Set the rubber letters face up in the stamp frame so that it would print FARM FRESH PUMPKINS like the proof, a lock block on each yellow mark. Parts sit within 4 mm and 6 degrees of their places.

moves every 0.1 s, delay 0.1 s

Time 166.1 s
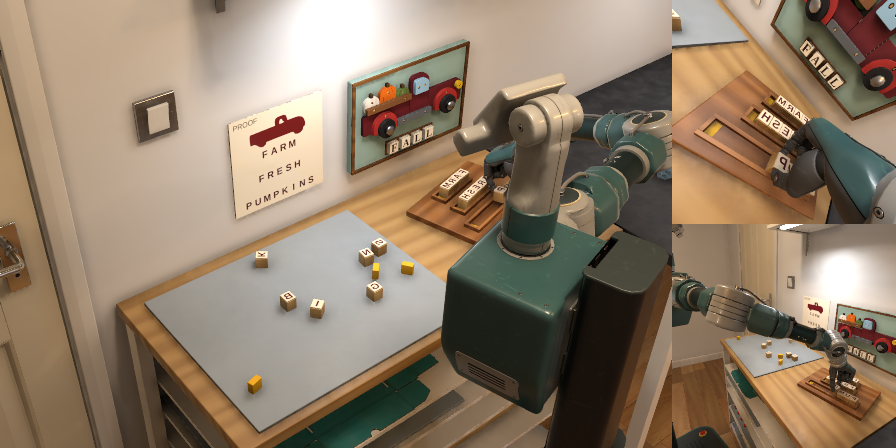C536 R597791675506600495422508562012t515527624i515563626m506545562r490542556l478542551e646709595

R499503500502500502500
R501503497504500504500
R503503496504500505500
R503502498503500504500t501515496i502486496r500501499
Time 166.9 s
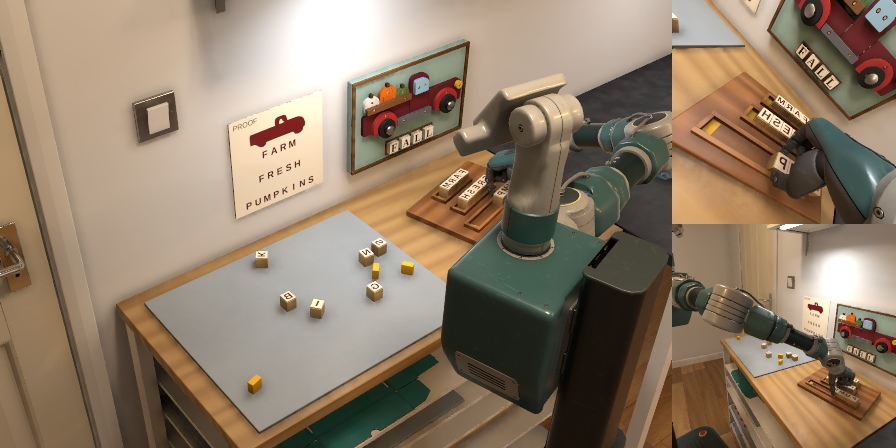C536 R598794675499600501422498562015t515525624i515564626m506545562r490542556l478542551e648709593

R500499498t500498500i500502500
Rt500497500i500503500
R499499498t500495500i500508500m500500502r500499504l500499501
Rt500497500m500499507l501498505
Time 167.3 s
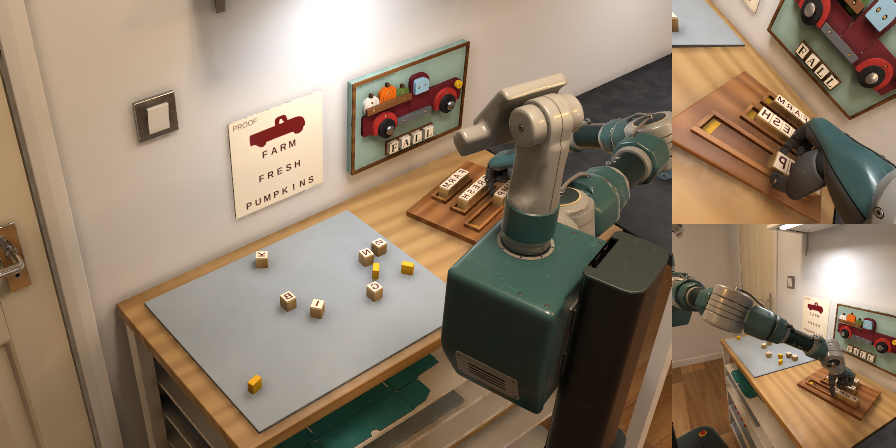C536 R598794675499600501422498562020t515522624i515568626m506545563r490541557l478542551e648709593

Rm500497508r500499507l500498504
R499498498m500498508l501498504
R498498498m500500505r500500504l501499504
Rm500500502l501500504
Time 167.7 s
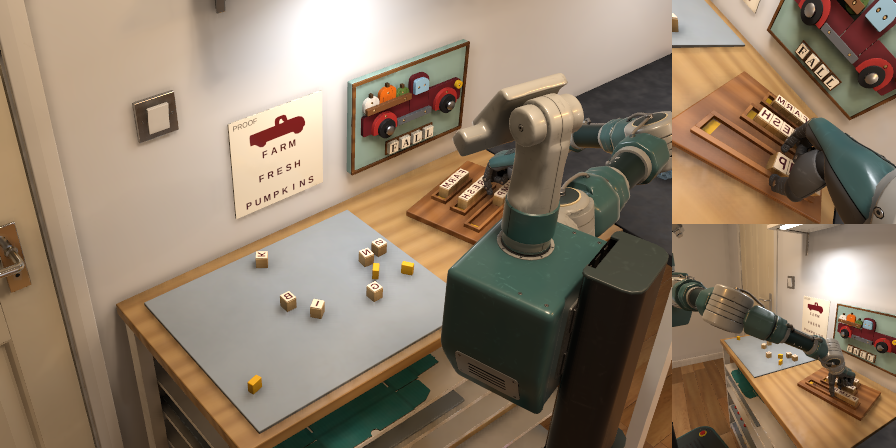C536 R598794675499600501422499562023t515520624i515573626m506543572r490540564l479539557e648709593

Rm500501502r500500502
hold
R500497498t500501500i500498499
R500489498
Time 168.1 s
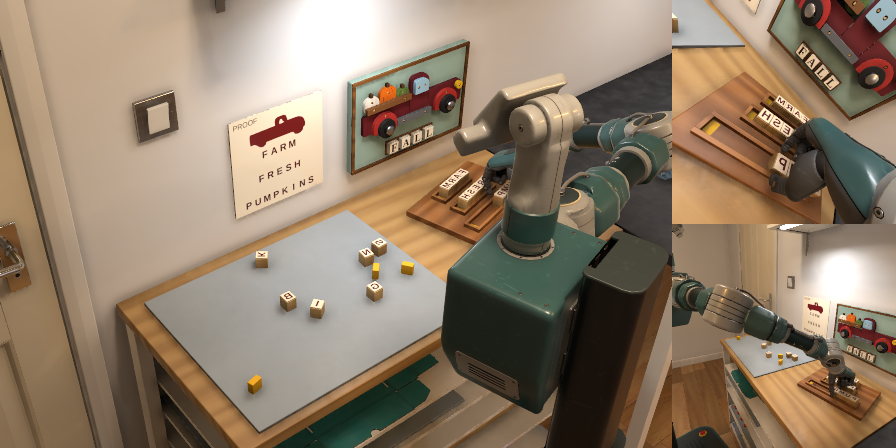C536 R598794675499600501422499562023t515521624i515573626m506544574r490540566l479539559e648709593

R497481497t500501500i500499500
R483476491500502500500
R466477485500503500500
R449484479500504499500
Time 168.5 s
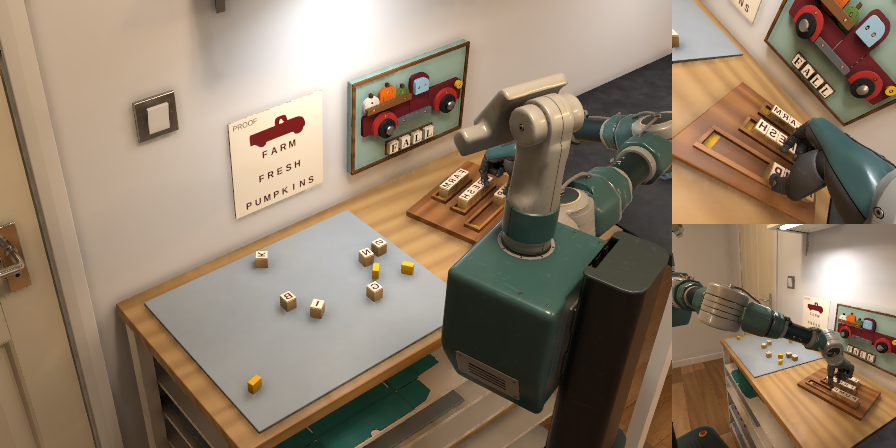C536 R591785672499600501423498564022t515521624i515572626m506544574r490540566l479539559e650707591

R440493475500506499500
R435498473500507500500
R435499473500508500500
R435499473500509500500
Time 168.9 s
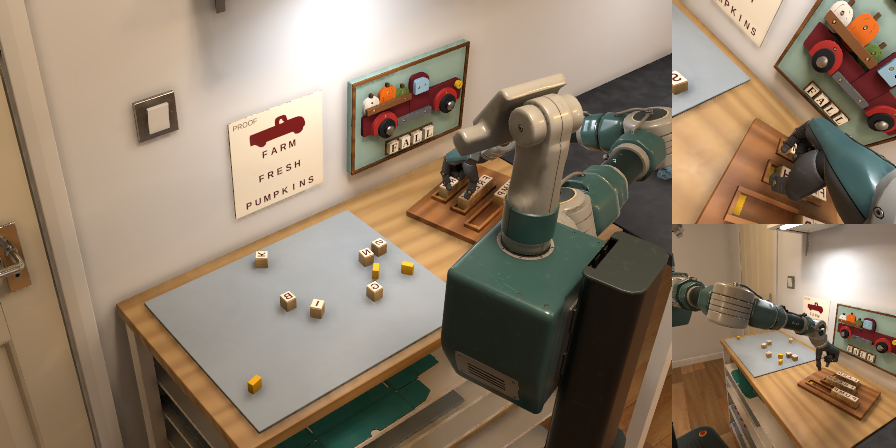C536 R564784662500600500429500571022t515521624i515572626m506544574r490540566l479539559e644708597

R435499473501510501500
R435499473501510501500e463511524
R435499473500511500500e454509525
R435498473500512500500
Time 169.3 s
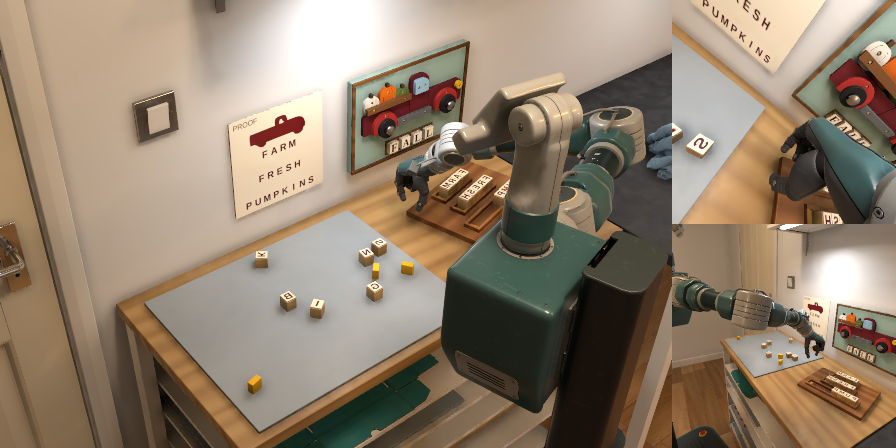C536 R536783651500600501440499580022t515521624i515572626m506544574r490540566l479539559e628713607

R436499472500512500500
R437499472500513500500
R436499473500514500500
R436500472500514500500e428512506
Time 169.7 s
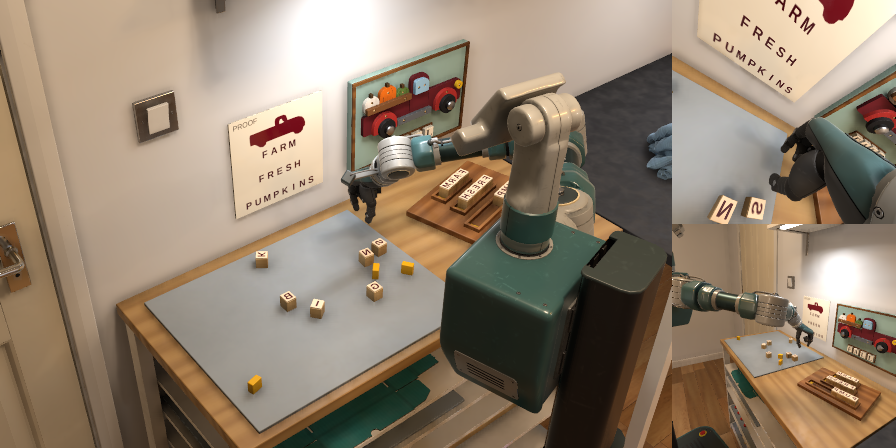C536 R509783640500600500456500590022t515521624i515572626m506544574r490540566l479539559e602718614

R436500472500514500500e426508500
R436499472501515500500e423509492
R437498472501516500500e425507485
R441499473500515500500
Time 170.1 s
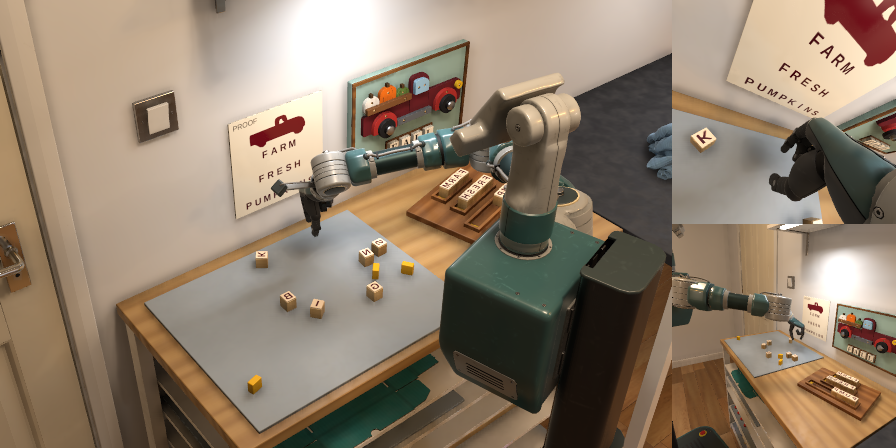C536 R481784629501600500478500597022t515521624i515572626m506544574r490540566l479539559e570722612

R448500477500514501500
R458503481500512501500
R469507485500509500500
R483509491500505500500
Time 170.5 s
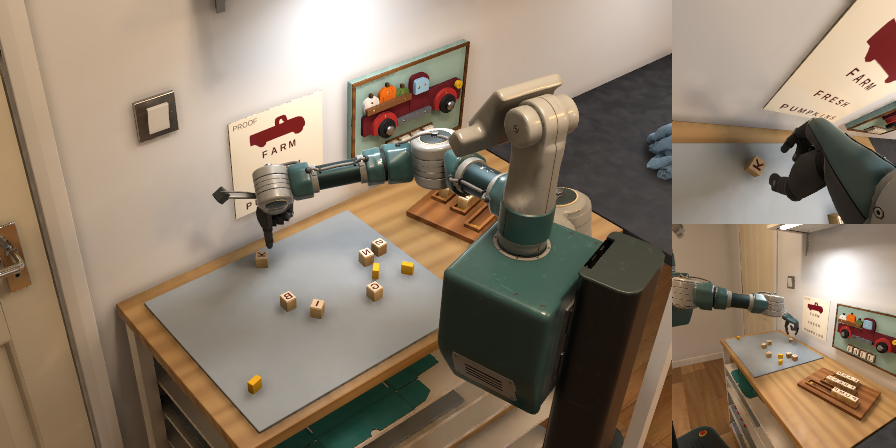C536 R462785622501600499495501600022t515521624i515572626m506544574r490540566l479539559e547725602

R493509496
R499506499
R500502498501500500500
hold
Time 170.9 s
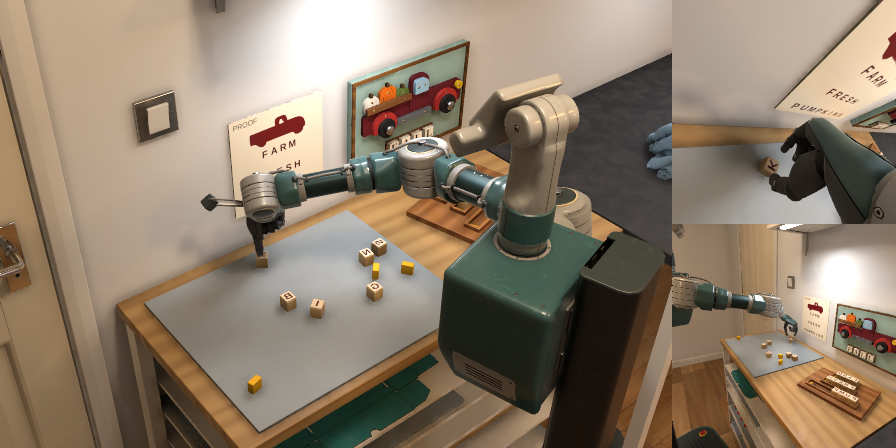C536 R460788621500600500497500600022t515521624i515572626m506544574r490540566l479539559e544726600

hold
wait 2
R501499500
hold
R501500499
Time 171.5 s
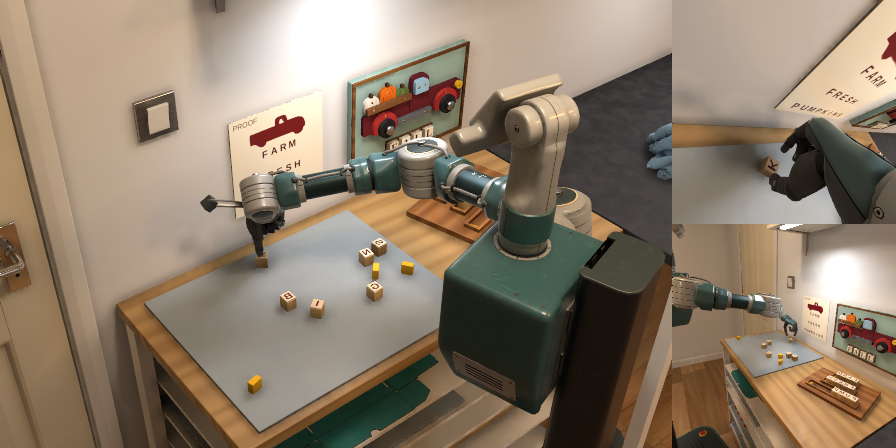C536 R460788621501600500497500600022t515521624i515572626m506544574r490540566l479539559e544726600

hold
hold
hold
R501505498
R501511498
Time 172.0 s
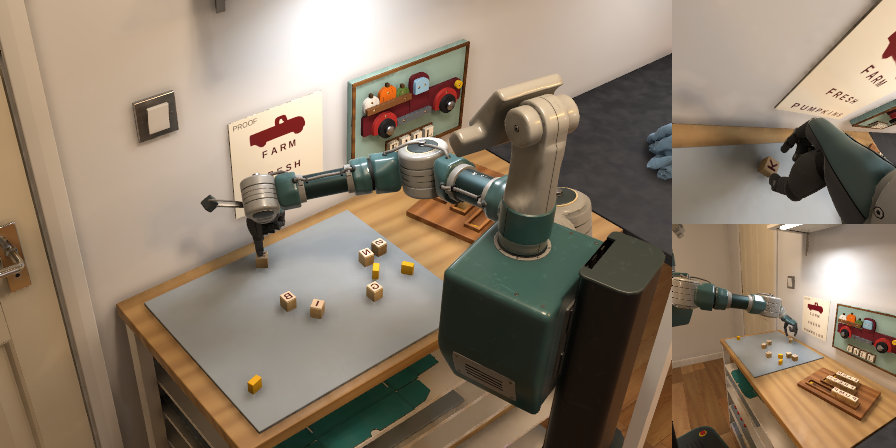C536 R460788621500600500497500600022t515521624i515572626m506544574r490540566l479539559e544727600

R500515498
R500515499t500502500i500496500e496505496
R500512499t500504500i500494500
R501508499500501500500t500504500i500494500
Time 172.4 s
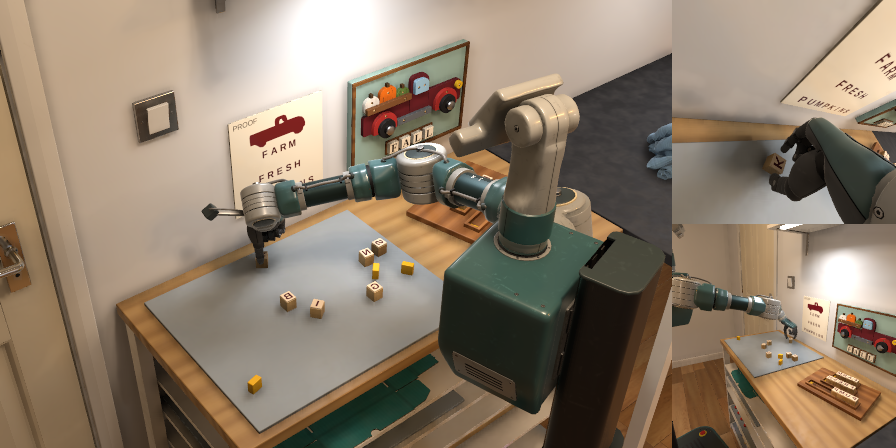C536 R460795621501600500497500600020t515522624i515570626m506544574r490540566l479539559e544729599

R501504498t500504500i500494500
Rt500504500i500494500
Rt500504500i500494500
Rt499501500
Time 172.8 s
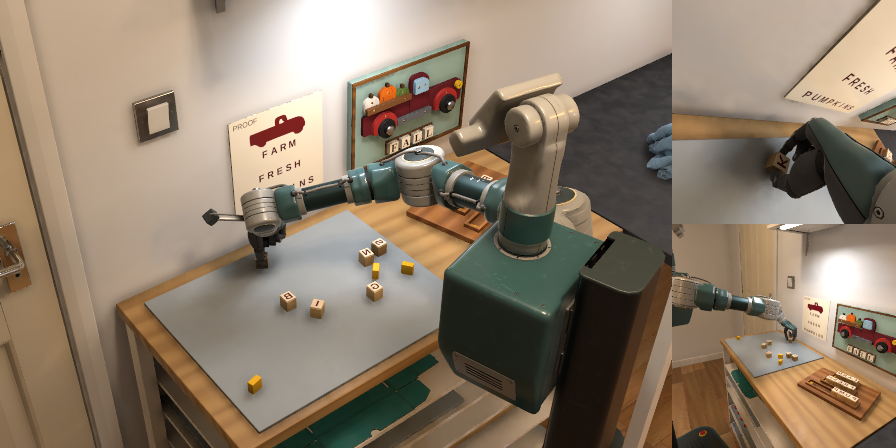C536 R461796621501600500498500600012t515527624i515564626m506544574r490540566l479539559e543730598

Rt500504499i501494498
Rt501510497i502489496m500500497r500500497l500500498
R500498499t501515496i502486495
R500490499m500500497r500500497l501500497
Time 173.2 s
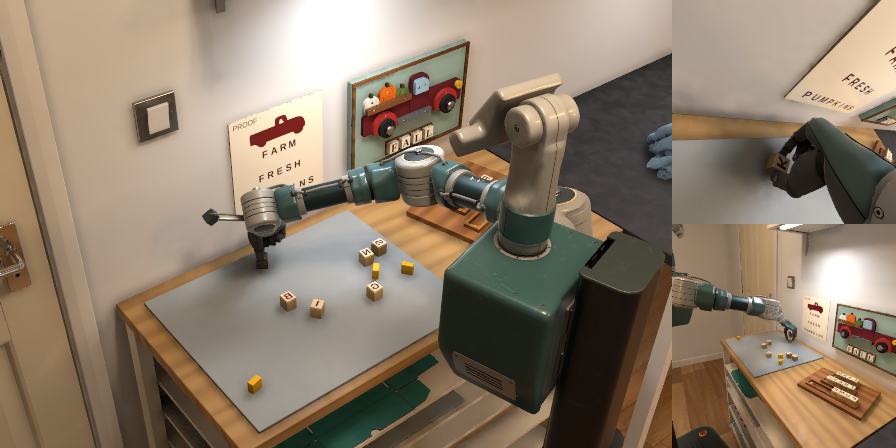C536 R461796621501600500498500600011t515527624i516561625m506544572r490540564l479539558e543730598

R501480499t501515496m500500497r500500497
R504472499500497500500m500500497l501501498
R510470501500493500500t502515496m500500497r500500497l500500498
R524474504500481500500e537485525
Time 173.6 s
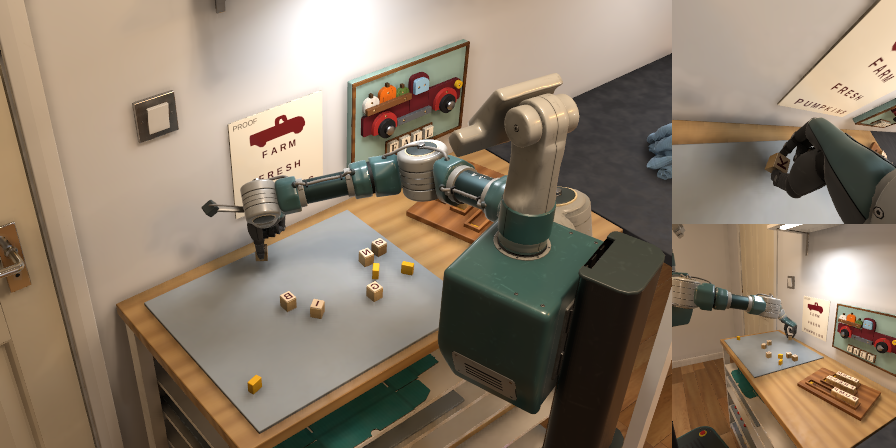C536 R461788621501600500495500600010t515527624i515561625m506544569r490540561l479540555e547725602

R540482506500470499500m500500497r500501497l500500498e559486532
R550490508500463499500e575488531
R552499507501461498500m500500497r500501498l500501498e578490523
R548507506501463498500
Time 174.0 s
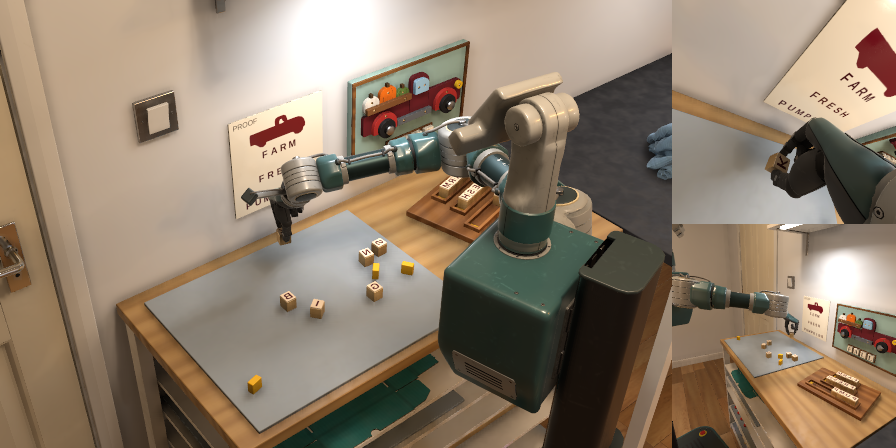C536 R479781624501600501452500588010t515528624i515561625m506544566r490541558l479540553e577720614

R540514505500468499500m500500497r500501498l500501498
R526522503500479500500
R513527501500490500500
R504525499m500501500r499502499l500501500
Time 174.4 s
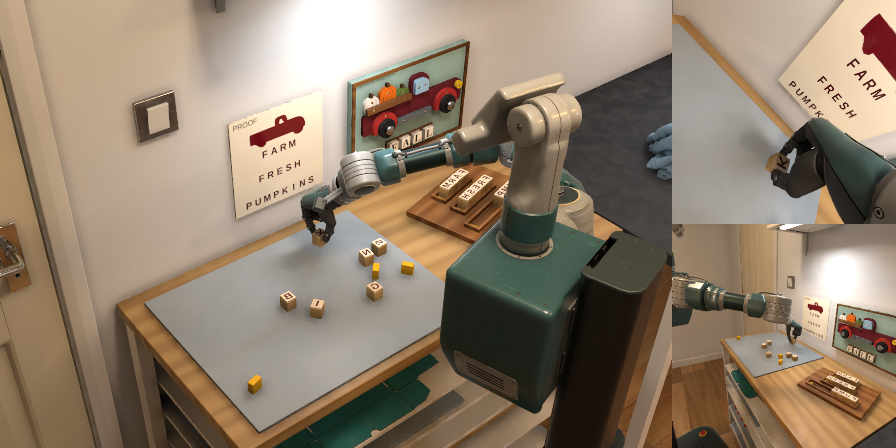C536 R493788626502600503422499563010t515528624i515561625m507544563r490542556l478541551e593721615

R501518499
R500509499500500500500
hold
hold
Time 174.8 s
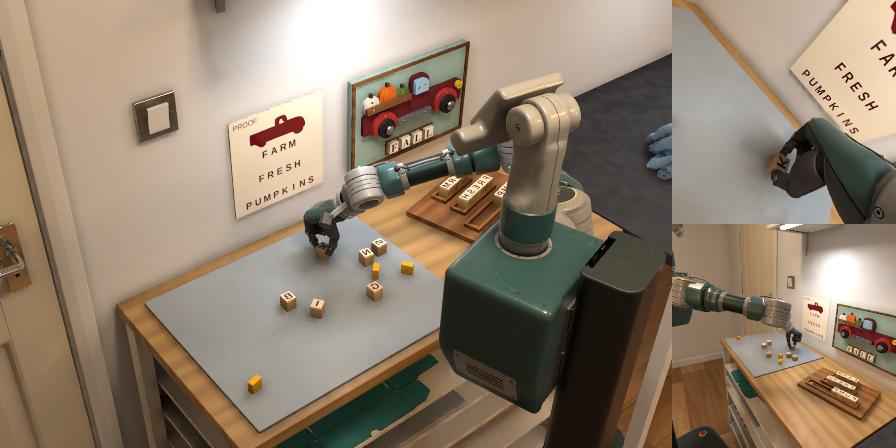C536 R493795626502600503421500562011t515528624i515561625m507545563r489543556l478542551e593723614

hold
R500500498
R500502498
R501504498
R501505499
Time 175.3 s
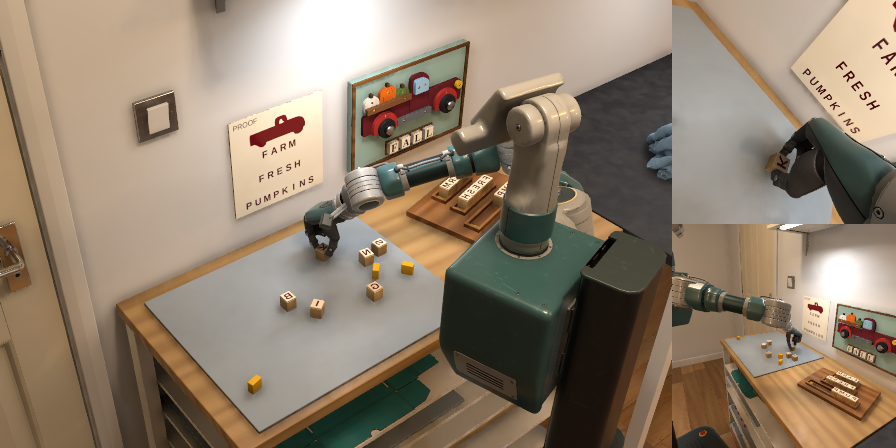C536 R494796626502600503421500562011t515528624i515561625m507545563r489543556l478542551e593724614

R500504499t501508498i501493498
R500499499t501500500i500500501
Rt500499500i500501500
Rt500498500i500501500
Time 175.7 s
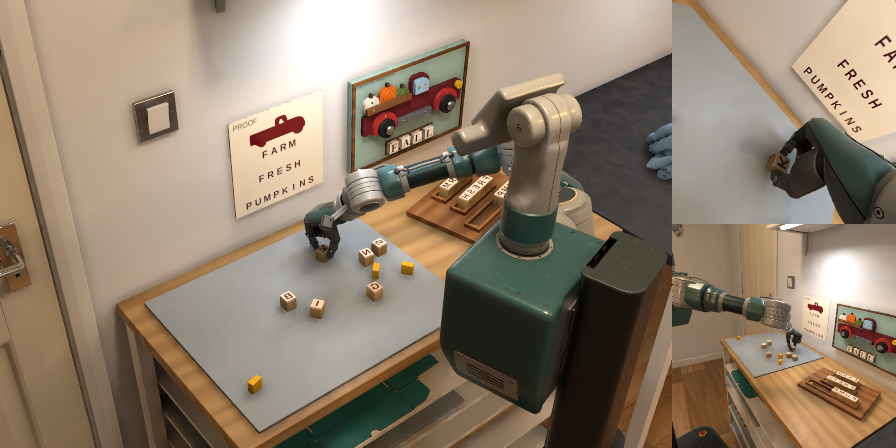C536 R494796626502600503421500562013t516526624i515563626m507545563r489543556l478542551e593724614

Rt500498500i500502499
Rt500497500i500503500
Rt500494500i500508500m500498503r500498504l501498502
Rt500496500m500499503r500499503l500499503
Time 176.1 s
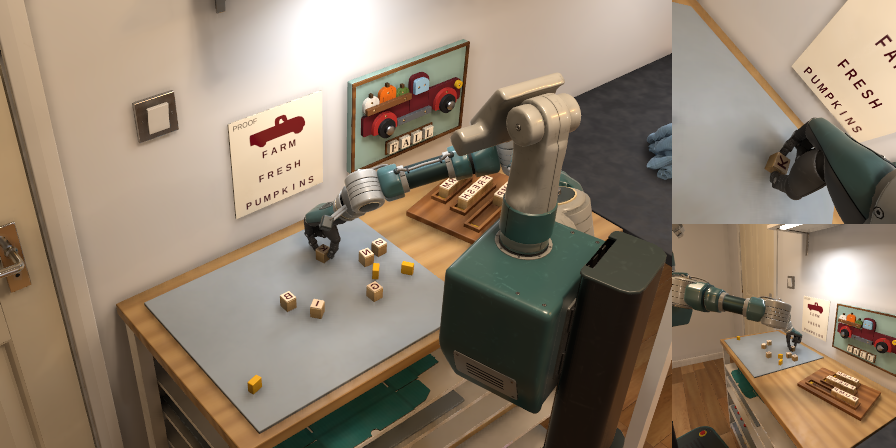C536 R494797626502600503421500562018t515523624i515567626m507545564r489543556l478542552e593724614

Rt500499500m500498508r500498507l501498505
Rm500499507r500500504
R500493498t499500500i500502500m500500506r500500504
R500485498t500499500m500501504r500500502l500500502
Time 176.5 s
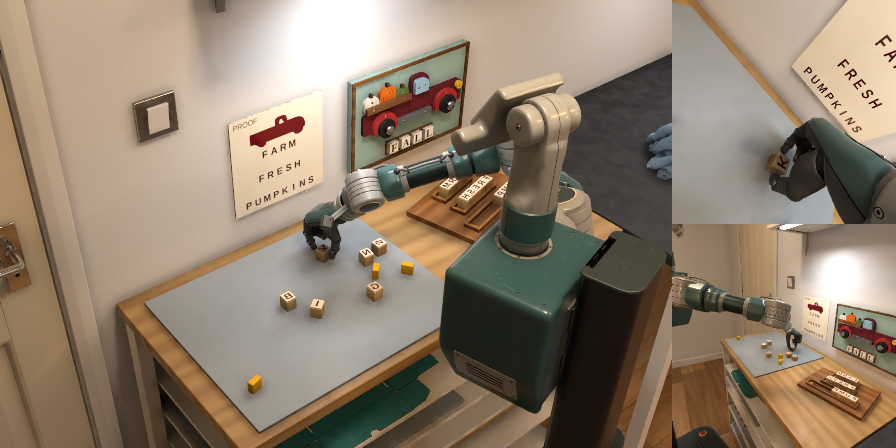C536 R494796626502600503421500562021t515521624i515572626m507543572r490542563l479540556e593724614

R500480499500507500500r500500502
R501480499500518500500r500500502l500500502
R500485498500529501500
R499493498500536501500r500499501e474505498
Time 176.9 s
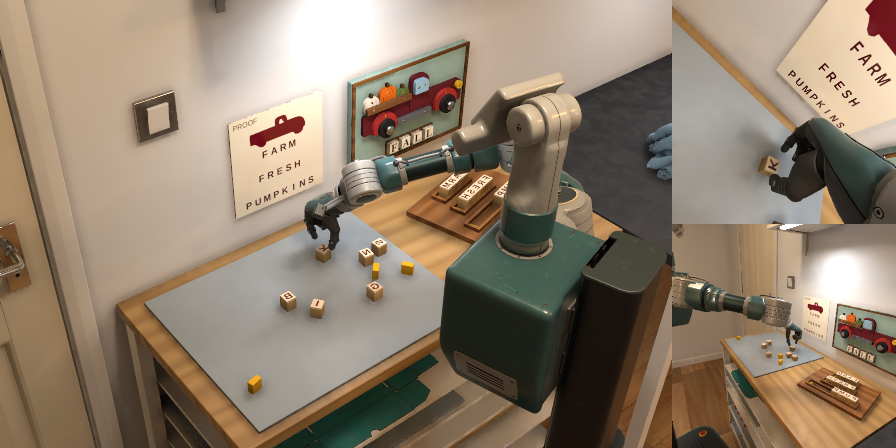C536 R494788626502600502438500579023t515521624i515573626m507544574r490541565l478539559e590723615

R500499499500540500500l501500501e469506497
R500499499500542500500r500499501
R501499498500542501500
R501500498501541501500
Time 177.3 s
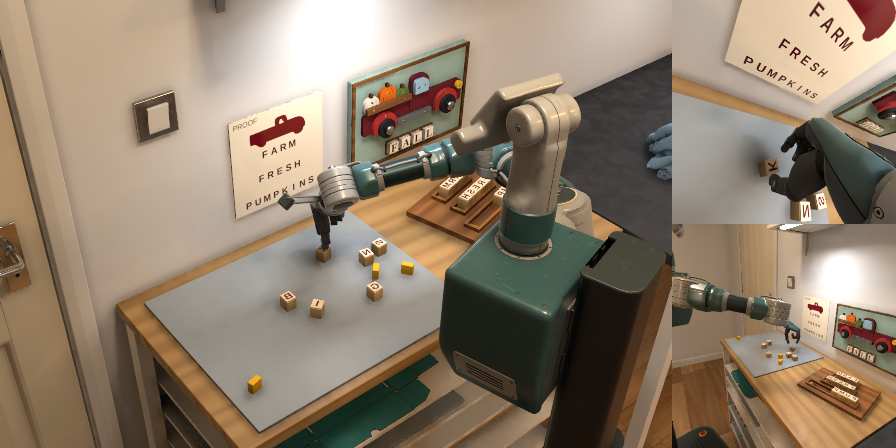C536 R494788626501600500494500600023t515520624i515573626m507544574r490540566l479539559e577726613

R501500498501539500500e468506491
R500500498500536500500
R500499498500530500500
R502500498500524500500
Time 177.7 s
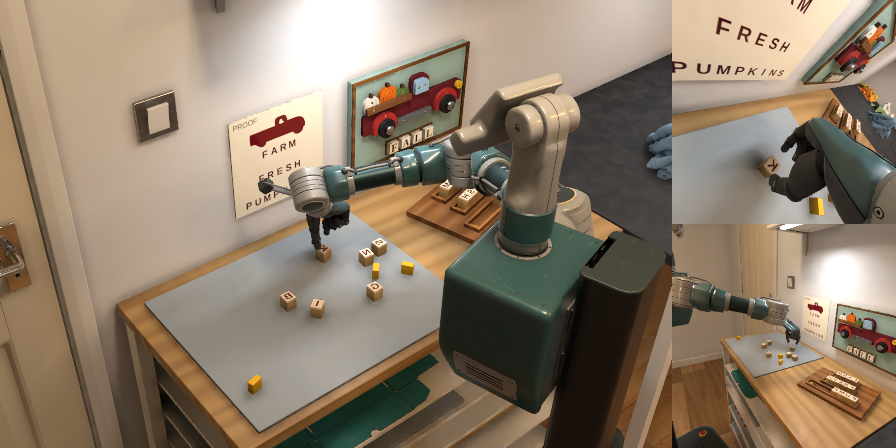C536 R494788626500600499545500589023t515520624i515573626m507544574r490540566l479539560e565729609

R501499499501518500500
R500499499501512500500
R500500498500506500500
hold
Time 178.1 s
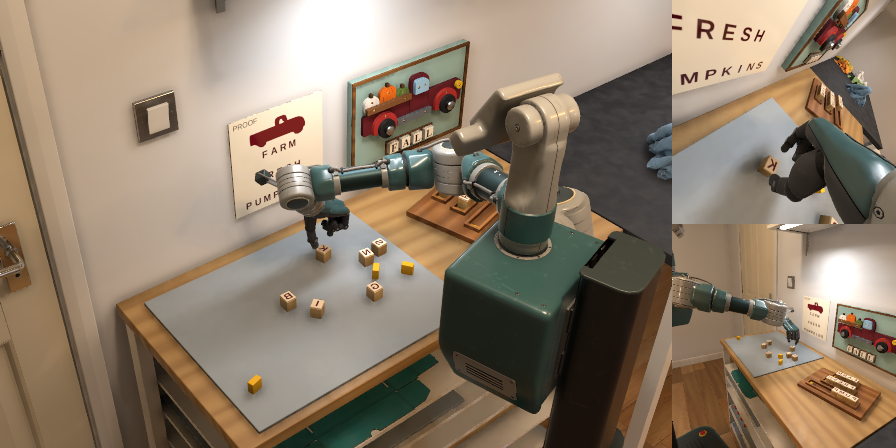C536 R494788626500600500561500579023t515520624i515573626m507544574r490540566l479539560e561731607

hold
R501505500500501500500
R501511501
R500515500500501500500
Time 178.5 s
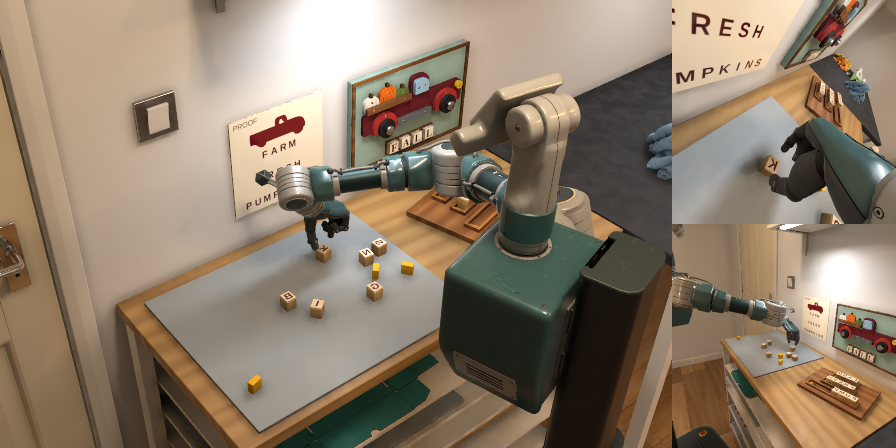C536 R494791626500600499562500578023t515520624i515573626m507544574r490540566l479539560e561732607

R499514499t500502500i500496500
R500512499t500504500i500494500
R501508499t500504500i500494500
R500504499t500504500i500494499
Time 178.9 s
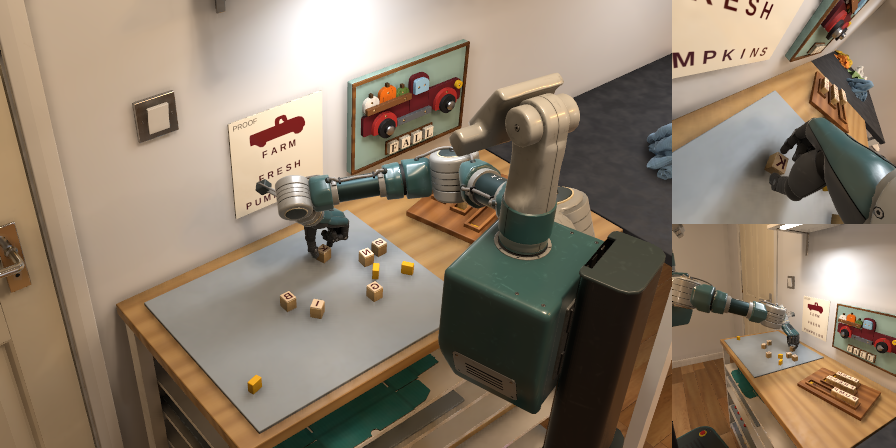C536 R494796626500600499563500578017t515524624i515568626m507544574r490540566l479539560e560734606

Rt500503500i500494500
Rt500503500i500495500
Rt500504500i500501500
Rt500504499i500496498
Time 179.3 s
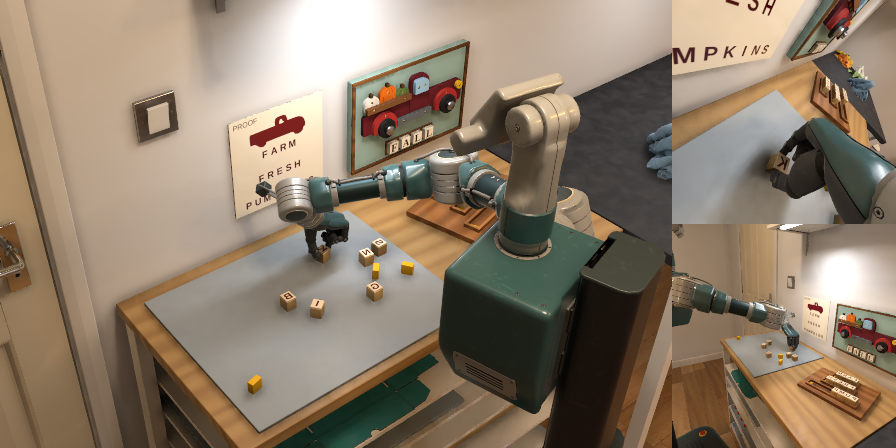C536 R494796626500600499563500578013t515526624i515564626m507544574r490540566l479539560e560735606

Rt500509498i501490497m500500497r500500497l500500498
R501498499t501512496i502485495
R501490499t501513497i502486496m500500497r500500497l501500497
R501481499t501514496m500500497r500500497e500489504
